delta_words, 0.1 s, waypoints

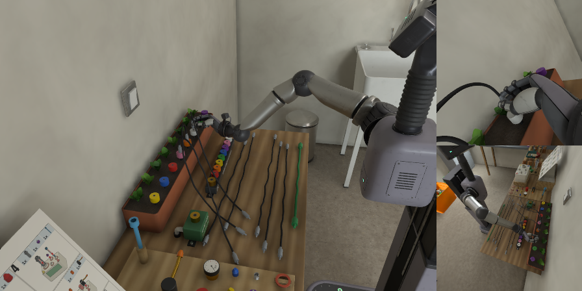R -128 658 1158, -100 5 -7, -8 -3 100, 6, tips 13 29 105, 21 47 105, 5 49 106, -8 35 47. Base. Camera 808, -3 56 83, 100 5 0

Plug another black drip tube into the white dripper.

R down 8 tipaway 0 close 6t503524490i497490496m499488495r500500500 B500500500
